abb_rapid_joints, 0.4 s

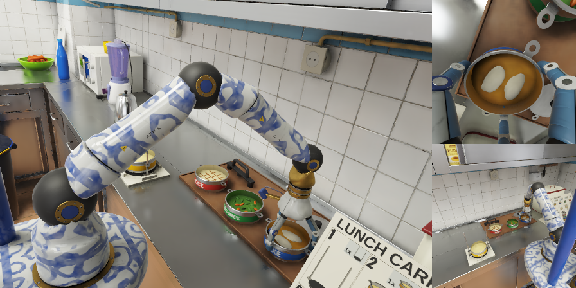R joints 6 46 -19 83 17 53 -28, 574 -166 43, 0 0 -100, 100 -2 0, 121, tips 0 -69 146, 59 34 146, -59 34 146. Torso joints 592. Base. Camera -12 -524 600, 57 71 -41, 80 -59 10
MoveAbsJ [5.7,46.2,-18.9,83.5,16.9,53.1,-28.3], vmax, fine, tool0;
g_MoveTo 120.8;
Set_thumb [0.0,-68.6,146.5];
Set_index [59.0,34.3,146.3];
Set_middle [-59.1,34.4,146.5];
Set_torso [591.9];
Set_base [0.0,0.0,0.0];

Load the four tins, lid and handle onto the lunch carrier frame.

MoveAbsJ [5.6,46.2,-18.9,83.4,16.9,53.2,-28.3], vmax, fine, tool0;
g_MoveTo 103.5;
Set_thumb [0.0,-47.7,148.9];
Set_index [29.6,17.4,147.5];
Set_middle [-29.7,16.6,147.7];
Set_base [0.3,0.1,0.0];
